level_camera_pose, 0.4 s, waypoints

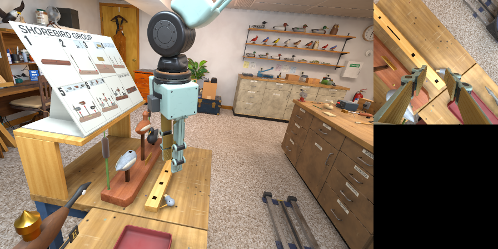R -17 306 478, 5 99 10, 51 6 -86, 49. Camera 1254, 3 37 93, 100 -9 0
R496576370505599510551506414049

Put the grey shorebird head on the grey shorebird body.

R501594363500600500526500404049
